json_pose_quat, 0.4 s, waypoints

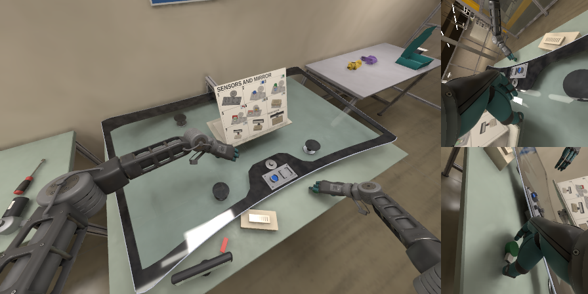R 571 -508 869, 36 -8 -93, 20 98 -1, 44, tips 15 6 125, 15 88 126, 6 44 74, -10 40 66. L 622 7 1060, 42 -8 -90, 17 99 -1, 39, tips 15 -20 124, 22 -74 125, 4 -74 125, -13 -75 122. Base. Camera 234 6 1655, 60 5 -80, 8 -100 0
{"right": {"position": [0.571, -0.508, 0.869], "rotation": [0.187, 0.099, 0.977, -0.022], "gripper": 0.044, "thumb": [0.015, 0.006, 0.125], "index": [0.015, 0.088, 0.126], "middle": [0.006, 0.044, 0.074], "ring": [-0.010, 0.040, 0.066]}, "left": {"position": [0.622, 0.007, 1.060], "rotation": [0.218, 0.083, 0.972, -0.022], "gripper": 0.039, "thumb": [0.015, -0.020, 0.124], "index": [0.022, -0.074, 0.125], "middle": [0.004, -0.074, 0.125], "ring": [-0.013, -0.075, 0.122]}, "base": [0.000, 0.000, 0.000]}

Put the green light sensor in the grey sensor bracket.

{"right": {"position": [0.572, -0.508, 0.869], "rotation": [0.187, 0.099, 0.977, -0.023], "gripper": 0.030, "thumb": [0.015, 0.016, 0.125], "index": [0.015, 0.077, 0.126]}, "left": {"gripper": 0.040, "index": [0.021, -0.075, 0.125]}}
